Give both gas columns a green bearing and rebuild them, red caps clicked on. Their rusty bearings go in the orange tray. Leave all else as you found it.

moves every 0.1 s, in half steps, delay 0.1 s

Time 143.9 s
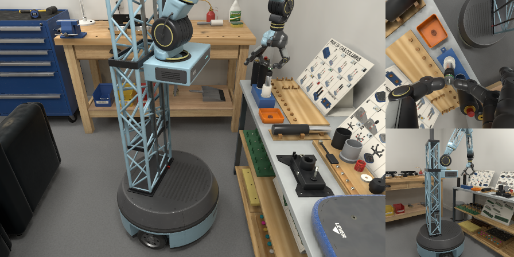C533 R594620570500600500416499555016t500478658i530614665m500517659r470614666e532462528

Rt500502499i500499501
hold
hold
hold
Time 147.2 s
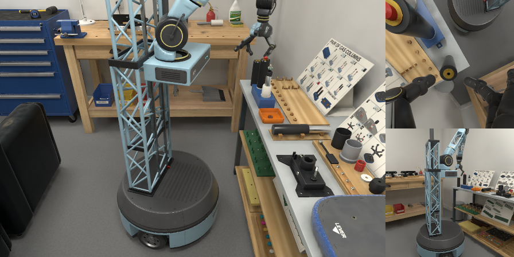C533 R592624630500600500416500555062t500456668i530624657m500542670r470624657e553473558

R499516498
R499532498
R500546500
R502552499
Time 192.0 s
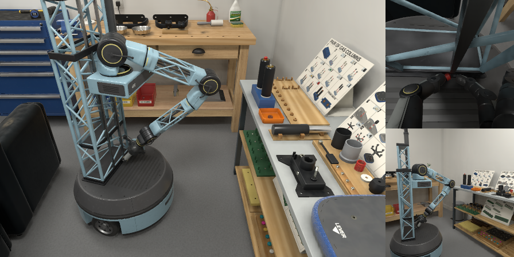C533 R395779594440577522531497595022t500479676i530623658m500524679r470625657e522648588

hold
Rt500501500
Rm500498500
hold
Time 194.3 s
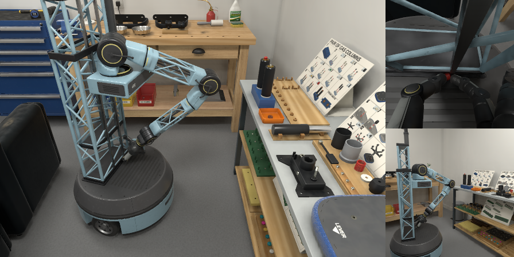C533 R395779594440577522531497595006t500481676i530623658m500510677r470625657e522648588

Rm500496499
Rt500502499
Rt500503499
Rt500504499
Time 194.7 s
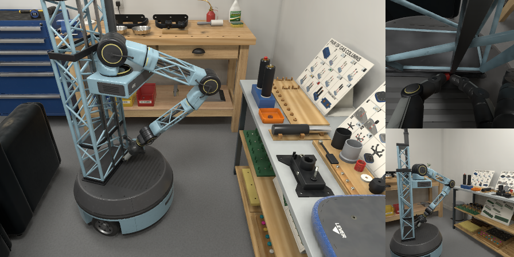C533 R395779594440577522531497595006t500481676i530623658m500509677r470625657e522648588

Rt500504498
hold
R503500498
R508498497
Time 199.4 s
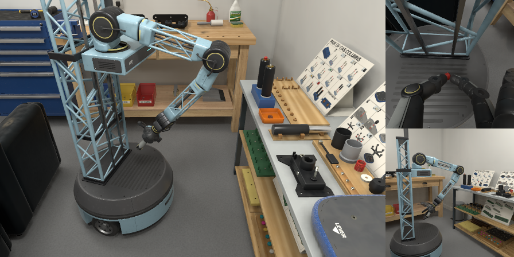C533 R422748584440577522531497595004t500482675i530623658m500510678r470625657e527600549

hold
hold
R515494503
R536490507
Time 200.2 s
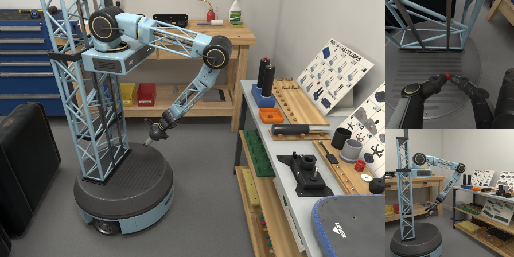C533 R437743587444579524536497593004t500482675i530623658m500510678r470625657e528588540

R595460529495530484500
R590458530494532482500
R585456530494532482500
R580454533492532481500e511420565
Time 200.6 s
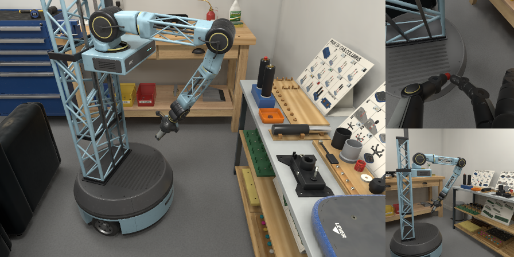C533 R455736593457585529552497585004t500482675i530623658m500510678r470625657e530574546

R575454533492534481500e508422568
R567454533492534481500
R561454536492534481500
R559452535492532481500
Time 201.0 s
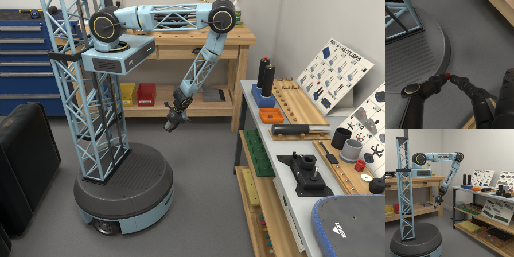C533 R473725602479592532573493568004t500482675i530623658m500510678r470625657e532554565

R557452536494532479500
R553450537494534479500
R549448540492534481500
R548446541492532481500
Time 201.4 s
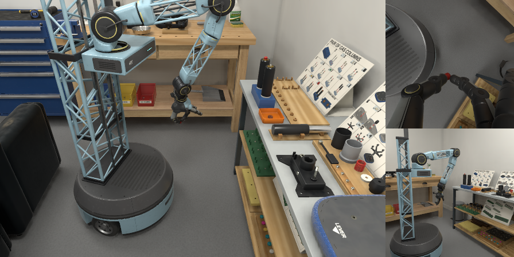C533 R484716608497595531585486551004t500482675i530623658m500510678r470625657e530544577

R545446544491532479500
R543444545491534479500
R541440549491534482500
R540436550491532482500
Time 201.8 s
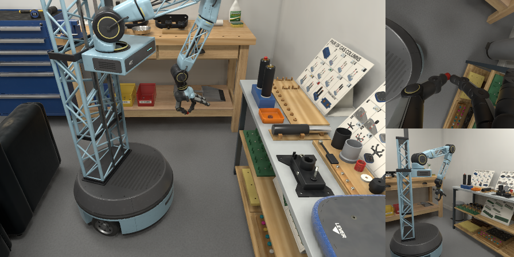C533 R494705617518596523592476530004t500482675i530623658m500510678r470625657e523531596

R538432554491532479500
R536430558491534479500
R536426558491532482500
R533422561491530482500
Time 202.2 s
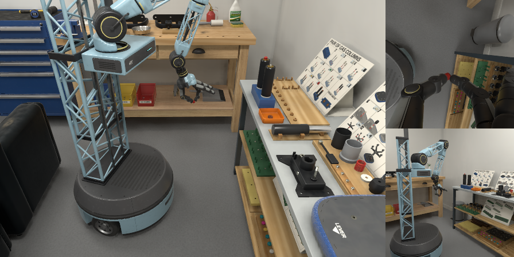C533 R504689629536593510593463506004t500482675i530623658m500510678r470625657e505510621

R530418563491528482500
R527416566492528483500
R523414568493524488500
R519414566494518489500
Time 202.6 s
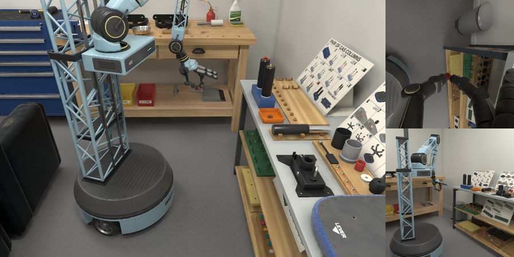C533 R510671642548588496587452490004t500482675i530623658m500510678r470625657e481493636

R517414566
R514418563
R511434550
R506456533
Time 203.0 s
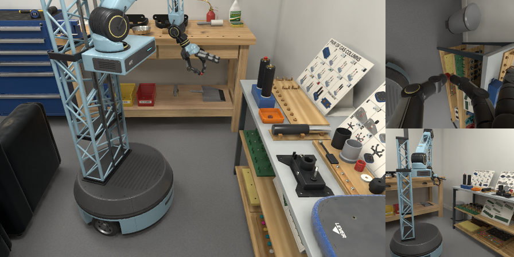C533 R513654655551586492585449486004t500482675i530623658m500510678r470625657e464481636

R505478516
R501492504500502500500
hold
R500500500
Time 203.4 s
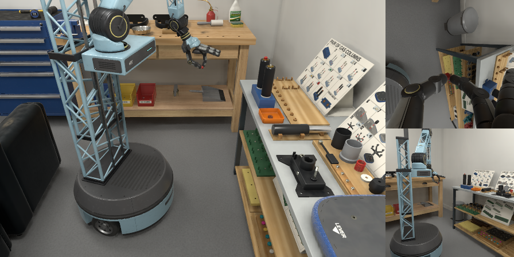C533 R514649658550586491585449485004t500482675i530623658m500510678r470625657e462479635

hold
hold
B502500499
B509500499
B521500500
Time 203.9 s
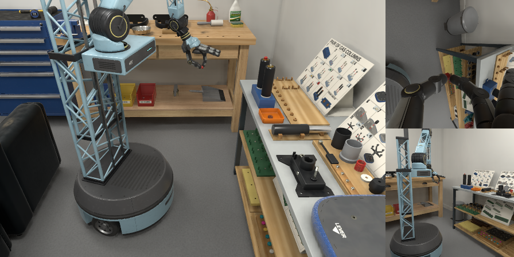C533 R514649658551586491585449485004t500482675i530623658m500510678r470625657e464479635

B533500500
B544500500
B552500500
B559500500
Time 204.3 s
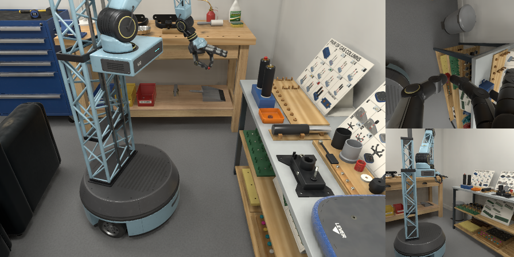C533 R529649654551586491584449485004t500482675i530623658m500510678r470625657e480479630

B564500499
B566500499
B566500499
B564500499
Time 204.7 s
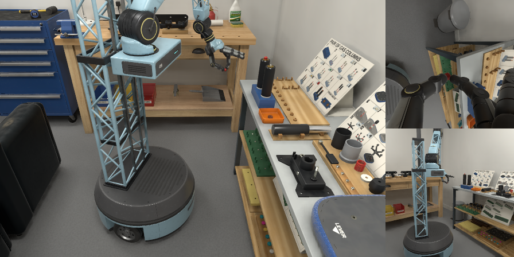C533 R552649647550586491585449485004t500482675i530623658m500510678r470625657e500479624

B560500500
B553500500
B544500500
B533500500
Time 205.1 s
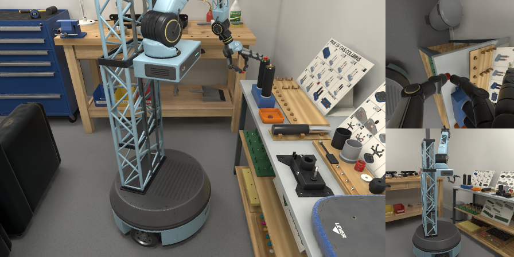C533 R576650639550586491585449485004t500482675i530623658m500510678r470625657e525479617

B522500500
B510500499
hold
hold
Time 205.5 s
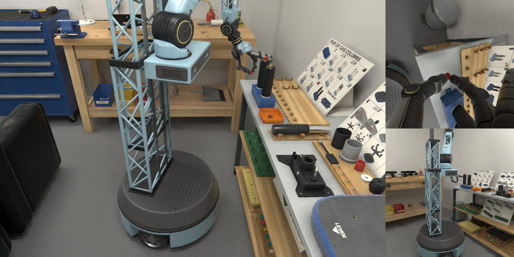C533 R586650636550586491585449485004t500482675i530623658m500510678r470625657e534479614

hold
hold
R500516500
R500532500
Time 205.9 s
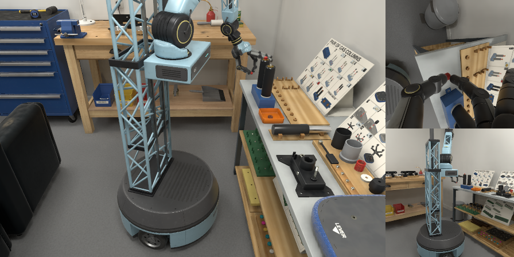C533 R586650636550586491585449485004t500482675i530623658m500510678r470625657e535480614

R502546499
R500550497
R499546498
R500538500
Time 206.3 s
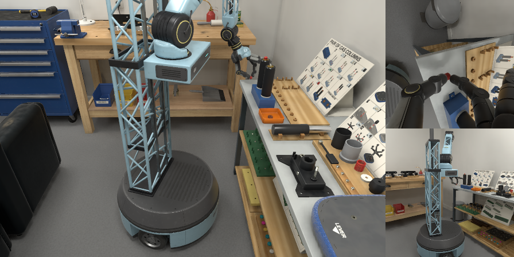C533 R586659636550586491585449485004t500482675i530623658m500510678r470625657e541488620

R500522500
hold
hold
Rt500498502m500498499
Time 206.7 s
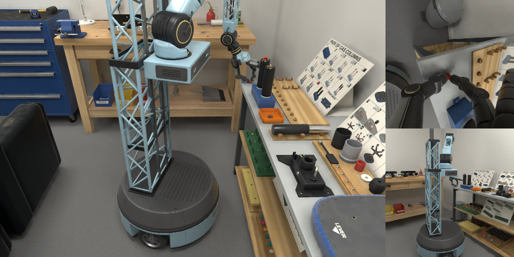C533 R586664636550586491585449485004t500482675i530623658m500510678r470625657e542491621

hold
Rm500497499
hold
hold
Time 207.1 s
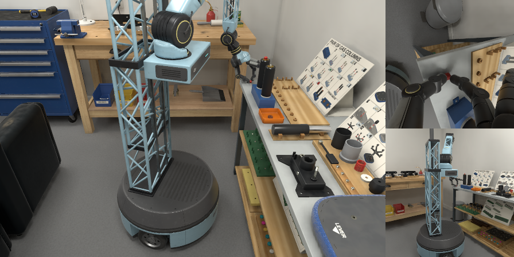C533 R586663636550586491585449485005t500482676i530623658m500510678r470625657e542490621

hold
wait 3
Rt500500499i500501500m500502500
Rt500501500
Rt500500501
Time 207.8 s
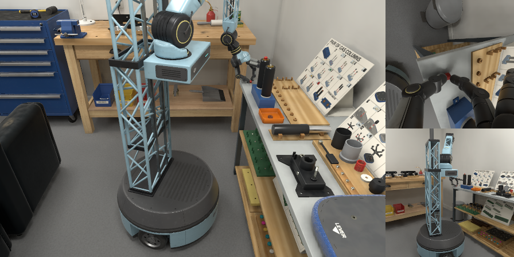C533 R586663636550586491585449485007t500482676i530623658m500512678r470625657e542490621

Rt500500501m500502500
Rt500499500
Rm500502500
hold
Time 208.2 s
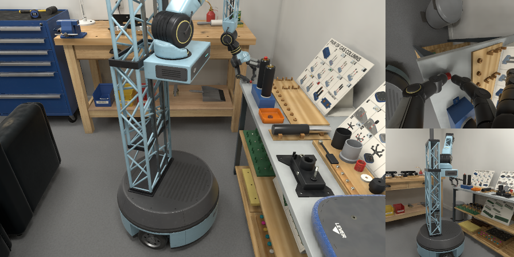C533 R586663636550586491585449485008t500482676i530624658m500514678r470625657e542490621

hold
Rm500502500
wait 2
R497498500m500502500
R496494501
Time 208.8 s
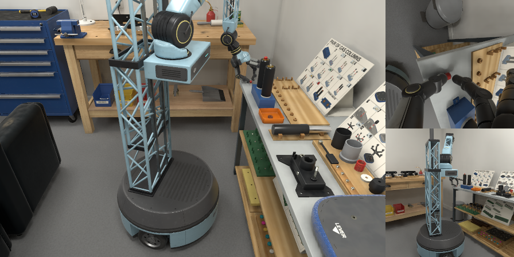C533 R586663636550586491585449485011t500482676i530624658m500516678r470625657e542490621

R496488501
R496482501m500502500
R497472500
R499468498
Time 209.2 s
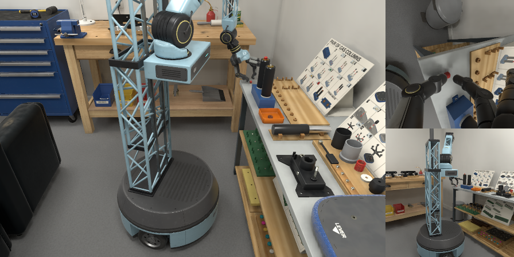C533 R585660637550586491585449485013t500482676i530624658m500518678r470625657e541488620

R499478498m500502499
hold
hold
R503496500502490506500t500484500i500501499m500522499
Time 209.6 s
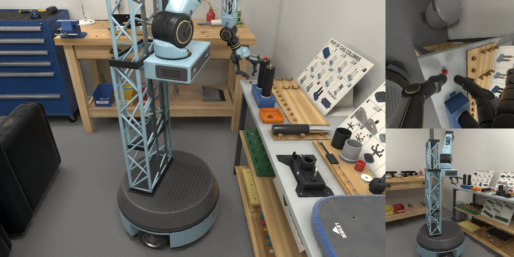C533 R585657636550586491585449485015t500482676i530624658m500520677r470625657e538485618

R506492498504478512500t500475492m500522493
R508490494505468516500t500481487m500514488
R506492495506462521500t500492483m500501485
R505494496506460523500t500502487m500494489
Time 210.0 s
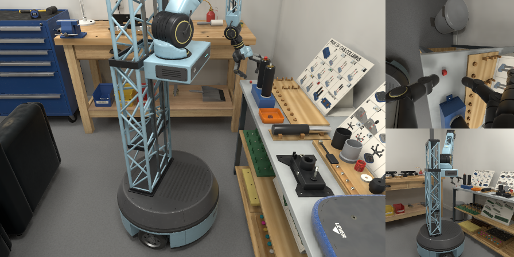C533 R586655637541591503591459502050t500463665i530625657m500536666r470625657e542480609

R506496495506460523500t500505492m500491494
R506496495509460524500t500504497m500492498
R506496495509460524500t500502500m500496500
R509498495509460524500t500502501m500497500
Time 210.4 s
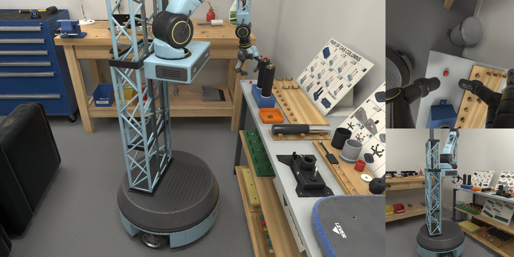C533 R586655636525596515593472525036t500469656i530625657m500528660r470625657e547478600

R507500499507460522500t500494505
R506502498506460523500t500503500i500496504m500491497r500496504
R506500498507460525500t500504500i500500501m500499500r500500501
R507502499509460524500t500507497i500498502m500495498r500498502
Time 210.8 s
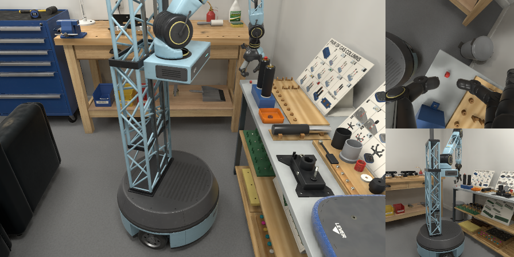C533 R587655636500597524583487554030t500469658i530624658m500522659r470624658e556480589

R508504497509462524500t500503500i500501499m500504502r500501499
R506504498507462522500m500503501e538532487
R504506499506460523500i500502498
R506506501506460523500r500503497
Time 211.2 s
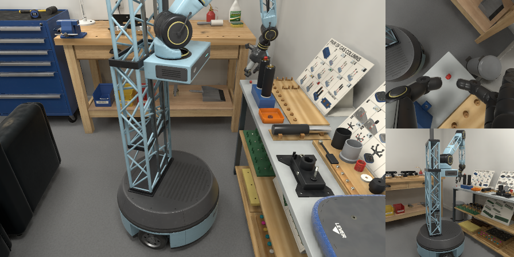C533 R588655636480595525568495573030t500472658i530623659m500525660r470623659e562485586

R506508501506462523500i500503497
R506508501507462522500
R504510502507460522500
R503512500506460523500
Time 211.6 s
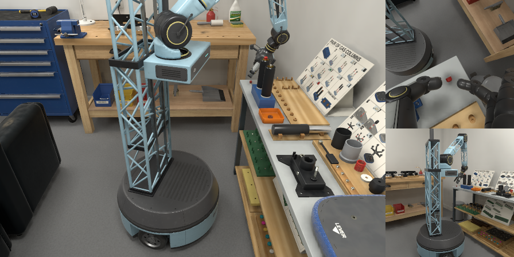C533 R588657636456588519541501591030t500472658i530622659m500525660r470623659e573497586

R501512502506460523500
R502514503506462523500
R504516502506462523500
R501518502505466519500
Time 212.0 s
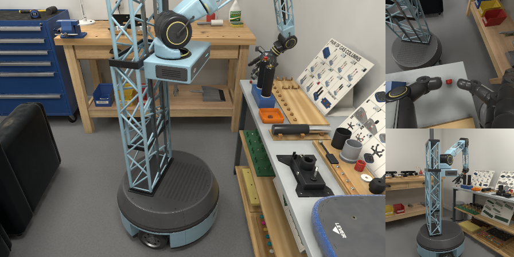C533 R589659636438578507512501599030t500472658i530622659m500525660r470622659e581511589

R500516503504474515500e519550524
R498508501502486509500
hold
hold
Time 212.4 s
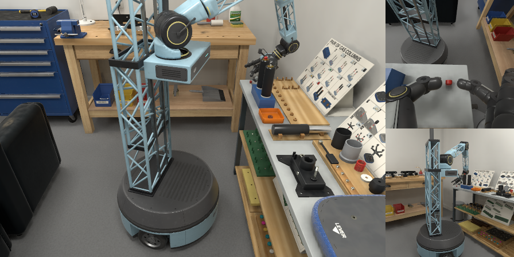C533 R589662636432573500500500600030t500472658i530622659m500525660r470622659e584517592

R500500500500500500500
R500502500t500502500i500502498m500498500r500502498
R500508500t500501500m500499500
R498516501t500504498i500501499m500495498r500501499
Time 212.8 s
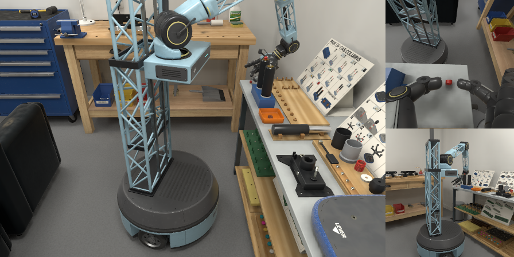C533 R589662636432573500500500600028t500473658i530622660m500524660r470622660e584518592

R500522503t500501500i500503497m500499500r500503497
R498524501t500501500i500503497m500499500r500503497
R500522500t500504498i500501499m500493497r500501499
R500518500t500501500i500504497m500499500r500504497
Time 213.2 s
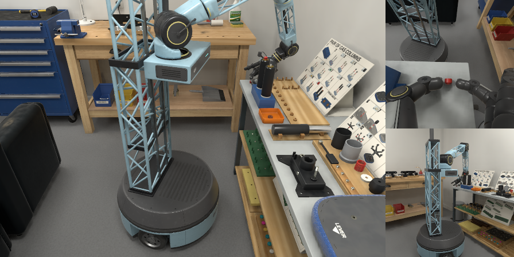C533 R588666637431573500500500600025t500474658i530621660m500523659r470621660e585521593

R500510500t500501500m500499500
R500504500t500504499i500501499m500494499r500501499
Rt500500501i500502498m500502502r500502498
Rt500500501
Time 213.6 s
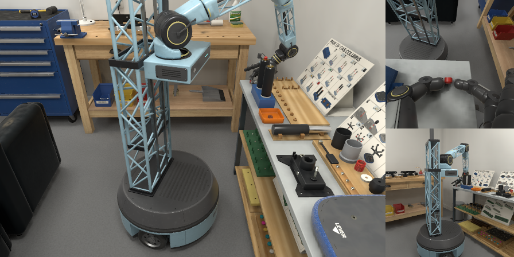C533 R589668637432573500500500600017t500477657i530623658m500517658r470623658e586523593

Rt500500501m500501502
Rt500504500m500495500
Rt500505500m500495500
Rt500505500m500495500
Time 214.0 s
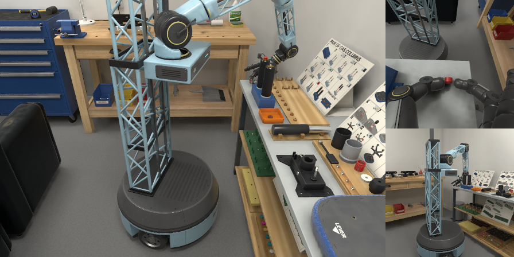C533 R589669637432573500500500600014t500479658i530625657m500517660r470625657e586523593

Rt500504500m500495500
Rt500499500m500498499
Rt500500498i500496504m500496497r500496504
Rt500501498i500493506m500496497r500493506
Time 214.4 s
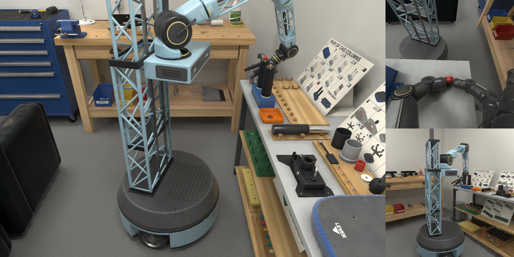C533 R589668637432573500500500600011t500480658i530625657m500515661r470625657e586523593

Rt500503499i500493506m500495498r500493506
Rt500502499i500492506m500497499r500492506
Ri500493505r500493505
Rt500502499m500498499
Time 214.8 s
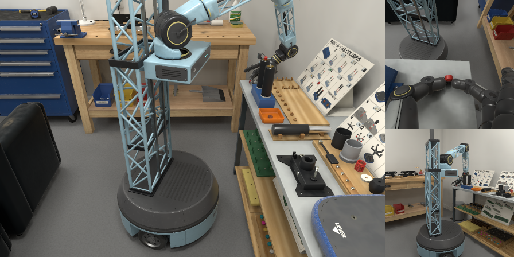C533 R589669637432573500500500600010t500480658i530616664m500514660r470616664e586523593

Ri500495503r500495503
hold
Re491496520
Re481494538
Re478494546
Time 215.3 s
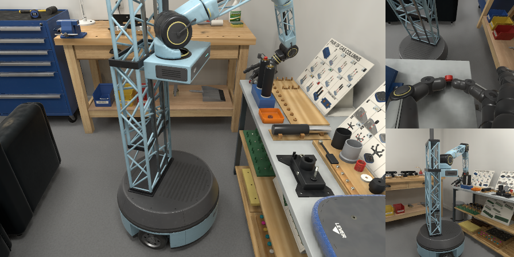C533 R589668637432573500500500600010t500480658i530610668m500514660r470610668e584522597

Re478496546
Re476496544
Re476500544
Re476502544
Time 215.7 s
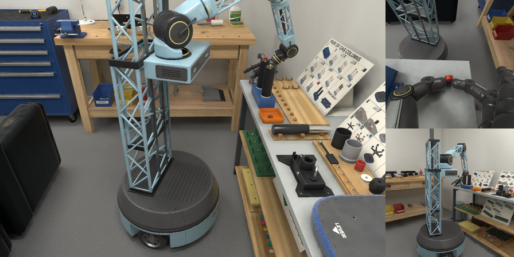C533 R589669637432573500500500600010t500480658i530610668m500514660r470610668e581522604

R500498500e476502544
Re475504545
Re475506545
Re474508544
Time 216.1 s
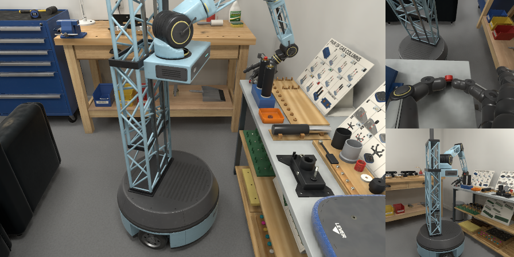C533 R589668637432573500500500600010t500480658i530610668m500514660r470610668e574522615

R500498500499498498500
R500492500499498496500
R499488498500500487500
R497488500501500479500
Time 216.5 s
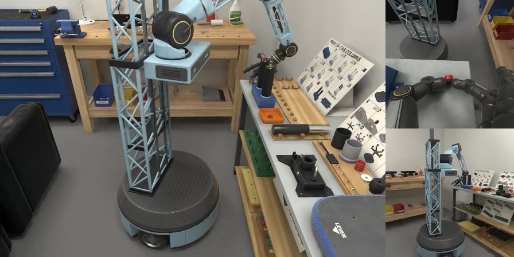C533 R589668637433575499499500600010t500480658i530610668m500514660r470610668e570520619

R497488500499500470500
R497490500500500464500
R497490500499500460500t500503499m500497499
R496492501499500457500i500499501r500499501
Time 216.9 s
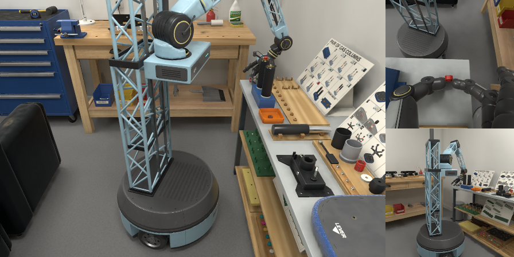C533 R589666637452587500500499600010t500480658i530610668m500514660r470610668e560506620

R496494501500500454500i500497502m500496499r500497502
R494496499497500451500t500503499i500495503m500495498r500495503
R493496501499500450500i500494504r500494504e421450527
R491496502499498450500i500494503m500494497r500494503
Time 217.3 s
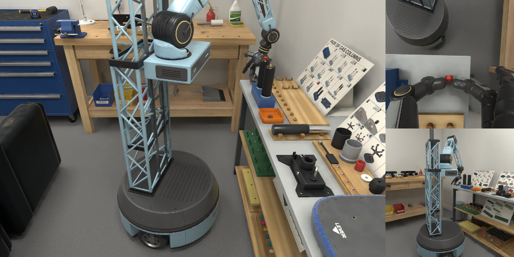C533 R588666637483598500500500600010t500481658i530606670m500514660r470606670e546494623

R494498499497498448500t500504498
R494500499497500448500
R491502502497500448500i500499501r500499501
R491502502497500448500
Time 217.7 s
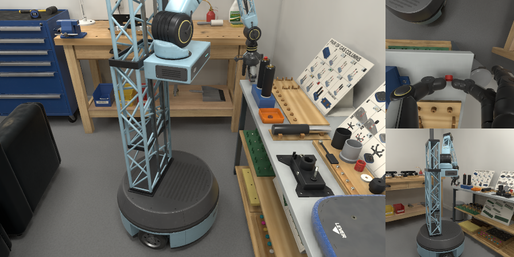C533 R588665637519598500500500600010t500481658i530601673m500514660r470601673e533490628

R493504501499500450500
R493506501498498453500
R494506499498498456500e460542559
R493506501499500460500
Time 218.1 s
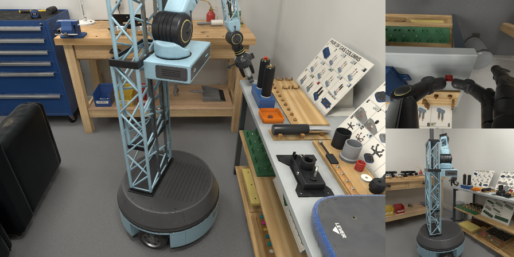C533 R588666637547588500500500600010t500481658i530601674m500514660r470601674e525493635

R496508501499500463500
R494510502498500466500e468560559
R494508502500500474500e484548541
R497504500500500487500e493526521
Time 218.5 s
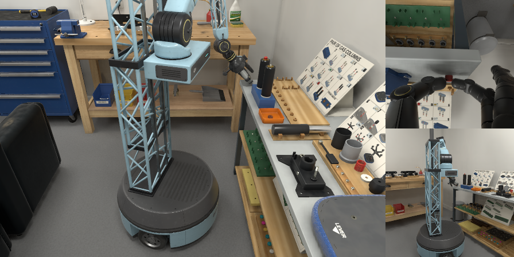C533 R587667637570571500500500600010t500481658i530601674m500514660r470601674e518505648

Rm500496498
R500502500499500498500t500503498i500501499r500501499
Rt500503499i500504497r500504497
Ri500506496r500506496
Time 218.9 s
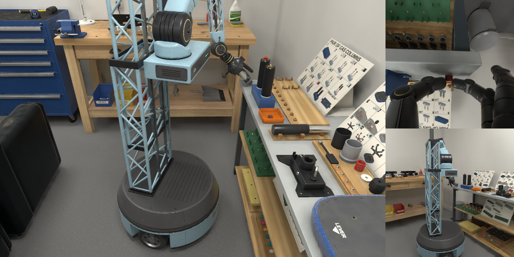C533 R587667637573568500499500600010t500481658i530601674m500514660r470601674e517506649

Ri500507496r500507496
Rm500497498
R500502500
R500504500i500502499r500502499
